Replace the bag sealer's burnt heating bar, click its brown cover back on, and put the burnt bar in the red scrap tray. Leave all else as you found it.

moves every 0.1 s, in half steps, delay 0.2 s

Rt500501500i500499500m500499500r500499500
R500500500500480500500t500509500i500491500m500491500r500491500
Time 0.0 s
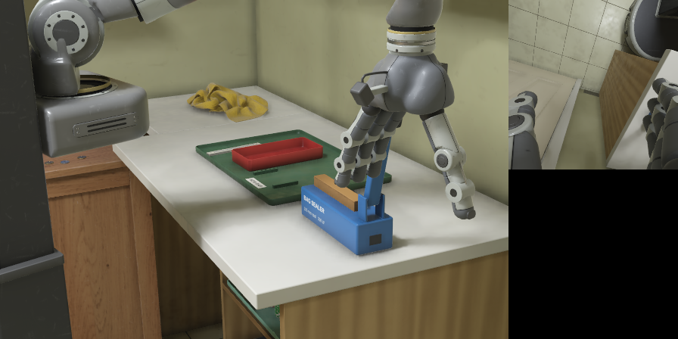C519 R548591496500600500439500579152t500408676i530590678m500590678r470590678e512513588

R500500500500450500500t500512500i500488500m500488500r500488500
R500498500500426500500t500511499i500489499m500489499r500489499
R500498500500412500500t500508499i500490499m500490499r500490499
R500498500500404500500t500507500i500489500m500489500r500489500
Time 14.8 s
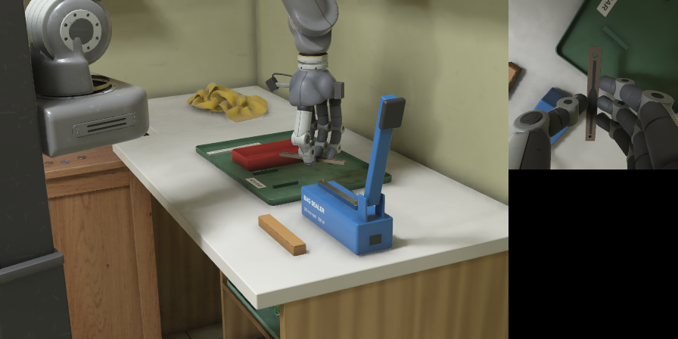C519 R526624641500600500545500589011t500481675i530515678m500515678r470515678e474474616

R482504576500464500500
R482504576500464500500
R482506576502464499500
R480506575502464499500
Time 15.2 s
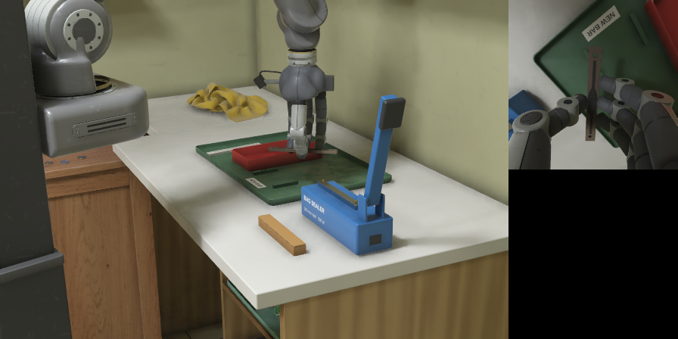C519 R522625658500600500518500598011t500481675i530515678m500515678r470515678e474477622

R480504575500464500500
R482504576500464500500
R482504576502464499500e495522535
R481506574502464499500
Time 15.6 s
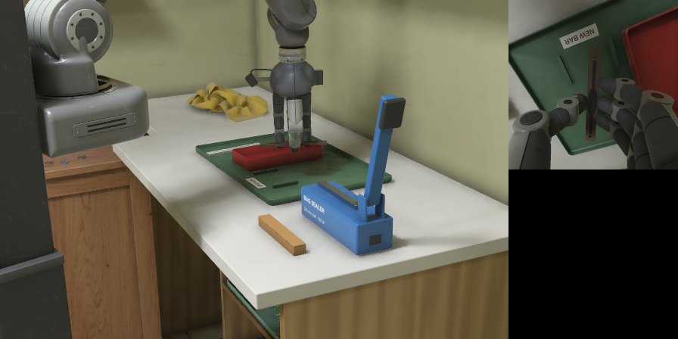C519 R518626675500600500490500600011t500481675i530515678m500515678r470515678e474481629

R481506577500464500500
R480510575500466500500
R484514570502468499500
R485520558502480499500
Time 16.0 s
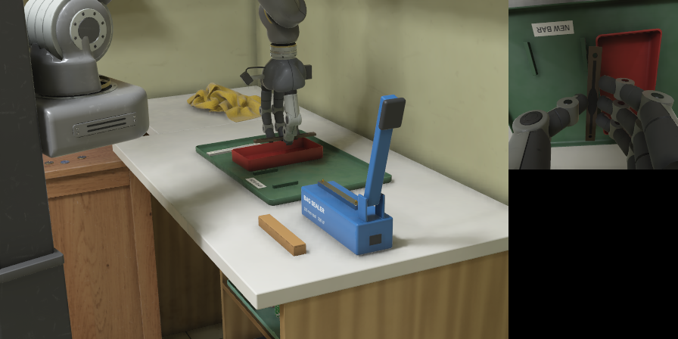C519 R513628693500600500460500592011t500481675i530515678m500515678r470515678e473487636

R490524541
R494516522
hold
hold
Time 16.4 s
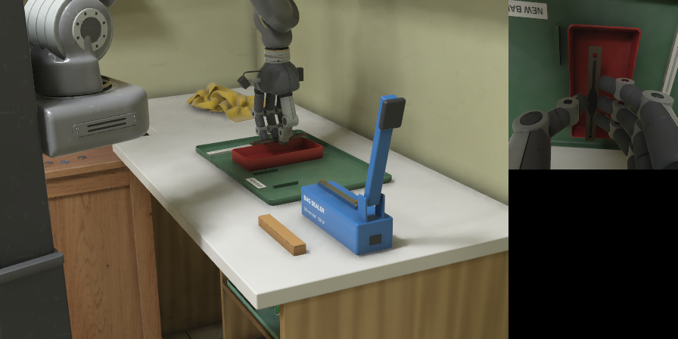C519 R511632701500600500455500589011t500481675i530515678m500515678r470515678e473493642

hold
R498514501
R498526504
R499528503498500501500
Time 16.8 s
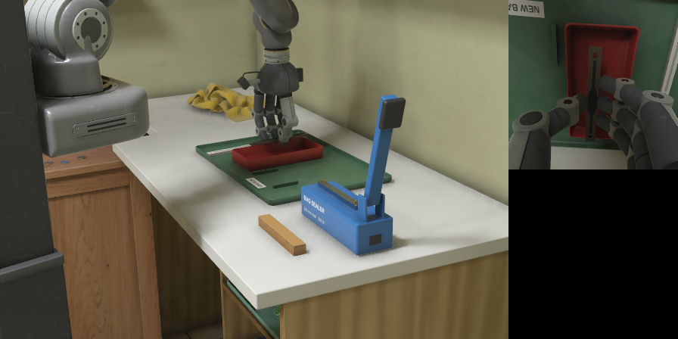C519 R511633701501600501455500590011t500481675i530515678m500515678r470515678e473493642

R500524500t500513495i500492497r500492496
R499524498
R500520500
R500512500
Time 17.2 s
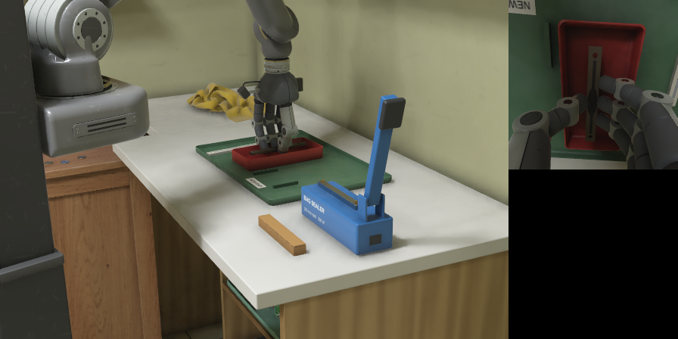C519 R511639701500600500456500590011t500481675i530515678m500515678r470515677e475497644

Rt500510497i500494498m500494498r500494498
R500500500t500503499i500498499m500498499r500498499
R500502500t500499500i500501500m500501500r500501500
Rt500498500i500502500m500502500r500502500
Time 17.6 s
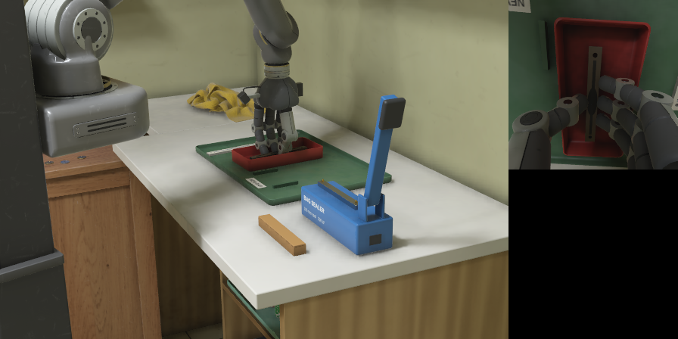C519 R511641702500600500456500590012t500480676i530515678m500515678r470515677e475498645

Rt500497500i500503500m500503500r500503500
Rm500503500
Ri500502500r500502500
hold
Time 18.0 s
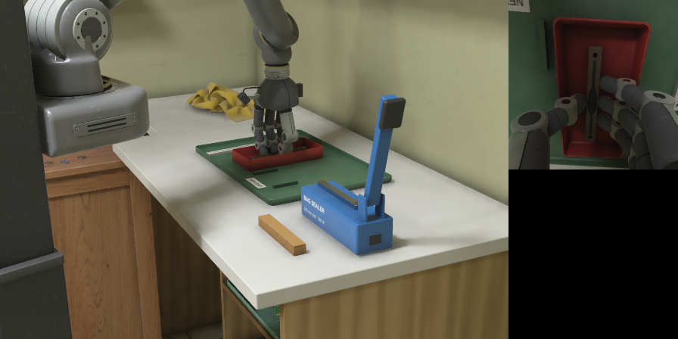C519 R511641702500600500456500590017t500478676i530518678m500518678r470518677e475499645

Rt500499499
R502496499
R502484499
R499470498t500501500i500502500m500502500r500501500
R499458498t500501501r500502501
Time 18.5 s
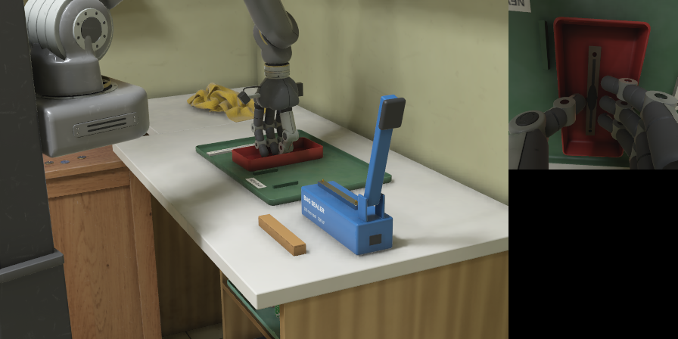C519 R511639702500600500455500590019t500477675i530519678m500519678r470519677e475498645

R500454500
R500460500t500500501
R500468500r500501500
R500482500
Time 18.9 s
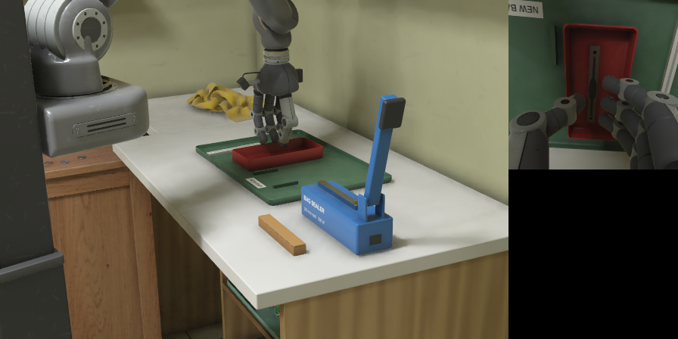C519 R511630701500600500455500590021t500477676i530521678m500521678r470520678e473492641

hold
hold
Rt500499500i500501500r500501500
Rt500490503i500515504m500510503r500515504
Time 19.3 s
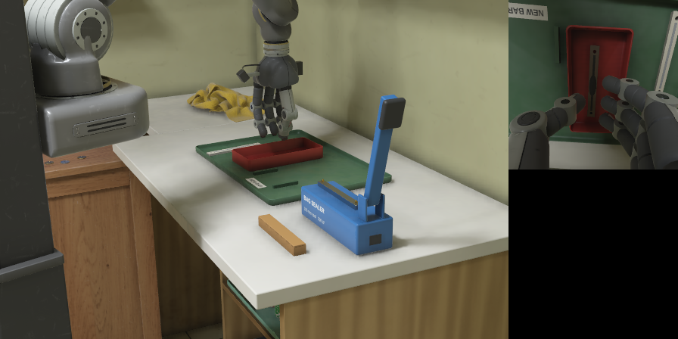C519 R511628701500600500456500590021t500477676i530521678m500521678r470521678e472491641

Rt500467507i500547505m500532506r500547505
Rt500445504i500579494m500554504r500579494
Rt500444499i500585478m500558498r500585478
Rt500455493i500561474m500542493r500561474
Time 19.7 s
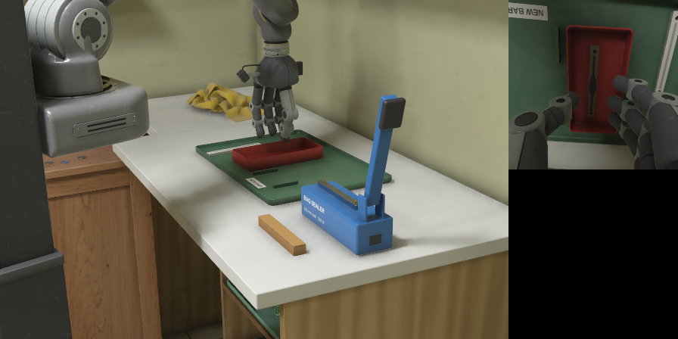C519 R511628701500600500455500590093t500442683i530578682m500559685r470577682e472491641

R500500500t500473493m500522494
Rt500486495i500513489r500513490
Ri500506495r500506495
R498500501t500503499m500496500
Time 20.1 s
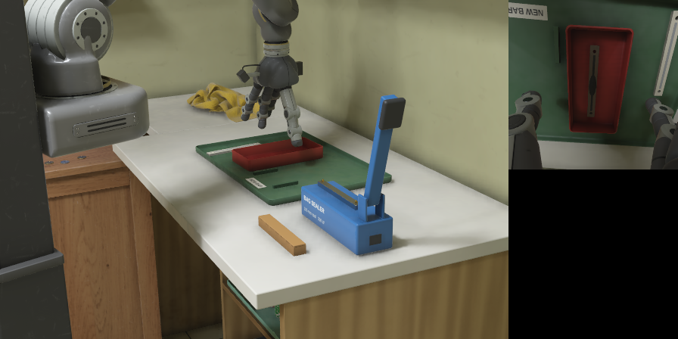C519 R511628701500600500455500590152t500409677i530622659m500590678r470622659e472491641

R487500510501500502500t500511500m500488500
R476502519
R471502522503498501500t500510499m500490499
R471502522t500508499m500490499
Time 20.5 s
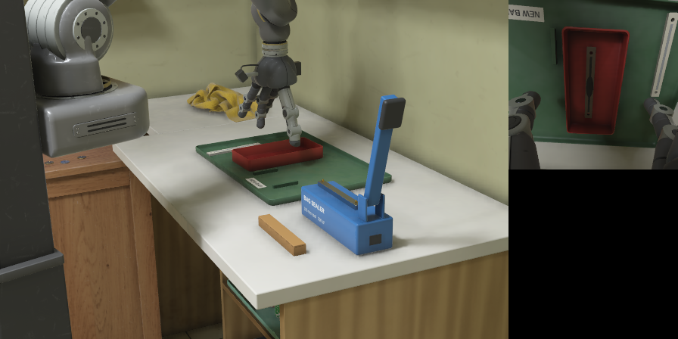C519 R507628704499600501455499589138t500418677i530625657m500579679r470625657e472491642

R471500522t500507499m500489499
R471502522501498502500t500506500m500488500
R471502522t500507500m500488500
R471502522503498501500t500507500m500487501
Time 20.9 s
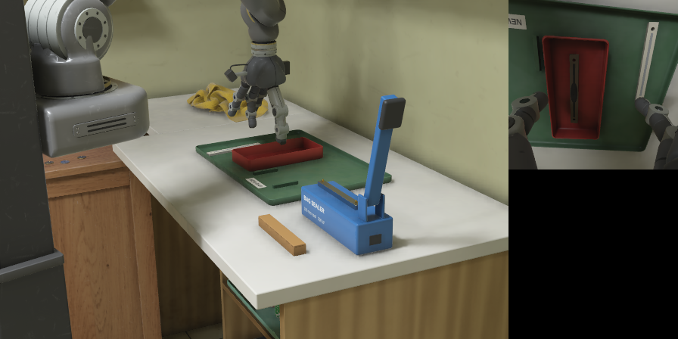C519 R502629709499600502454498589120t500425676i530625657m500568678r470625657e469491644

R471502522503498501500t500508499m500488500
R471502522503498501500t500508500m500488500
R471500522t500509500m500488498
R471502522501498502500t500509500m500488492
